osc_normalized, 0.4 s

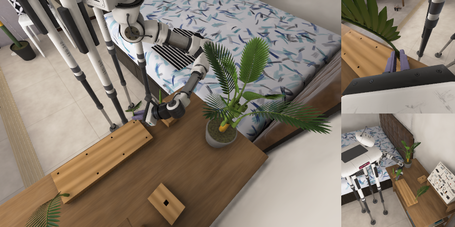R 385 -251 98, -81 -32 -49, -37 93 0, 11. Base. Camera 719 -505 754, -25 46 -85, 86 50 2

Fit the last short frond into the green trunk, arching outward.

[0.367, 0.389, 0.067, -0.022, 0.007, 0.092, 1.00, 0.000, 0.000, 0.000]
